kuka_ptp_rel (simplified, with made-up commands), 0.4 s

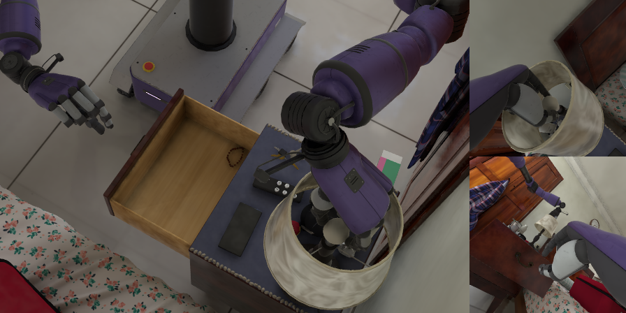R joints 35 27 -45 82 140 -50 -108, 709 14 147, 17 85 -50, -1 51 86, 13, tips 26 54 218, 37 110 219, 3 76 130, -17 70 116, -37 69 104. L joints 134 58 -113 80 68 -103 90, 816 784 583, -1 1 -100, -21 -98 0, 29, tips 26 -45 218, 26 -122 219, 11 -79 110, -18 -74 98, -39 -73 89. Torso joints 280. Camera 1350 753 1901, -39 -17 -90, -49 87 5

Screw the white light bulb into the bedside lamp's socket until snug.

R: PTP_REL {A1 0.08, A2 0.03, A3 0.00, A4 0.07, A5 -0.02, A6 0.05, A7 0.12}
R: GRIP(13.2)
L: PTP_REL {A1 2.16, A2 10.23, A3 2.69, A4 6.29, A5 3.17, A6 17.85, A7 -34.66}
L: GRIP(13.9)
SET_torso({t1 -1.1})
